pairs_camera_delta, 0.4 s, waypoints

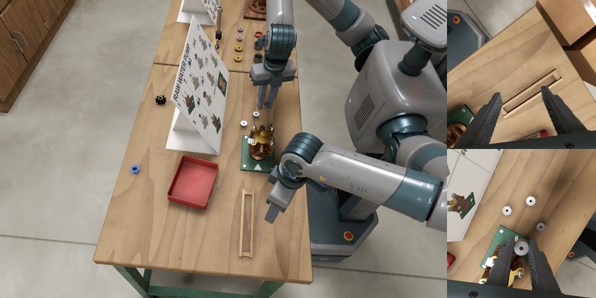R 139 -150 1056, -6 56 83, 97 -17 18, 24. L 142 154 838, -6 55 83, -52 69 -50, 69. Base. Camera 944, 6 -55 -83

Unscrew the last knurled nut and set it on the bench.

R: position x=-9 y=+35 z=+97 rotation rx=-0.4 ry=+8.3 rz=+12.6 grip=-24 | L: position x=+0 y=+0 z=+0 rotation rx=-0.1 ry=-0.2 rz=+0.1 | base forward=+0 left=+1 turn_left=+0.0
